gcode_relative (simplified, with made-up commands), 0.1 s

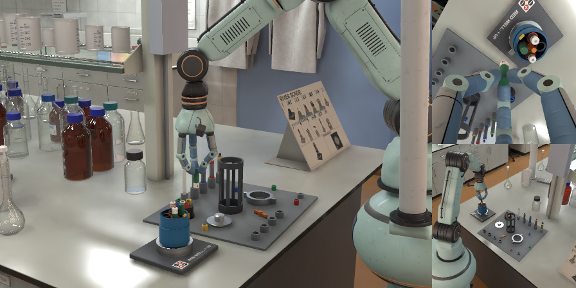R 430 254 1023, -2 -1 -100, 97 24 -2, 9, tips 0 -12 146, 11 6 146, -11 6 146. Base. Camera -303 1311 1446, 52 -81 -27, -84 -54 1

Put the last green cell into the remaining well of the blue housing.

G91 G1 X8.1 Y10.2 Z3.1 A-0.2 B-0.1 C-3.7 S0.0
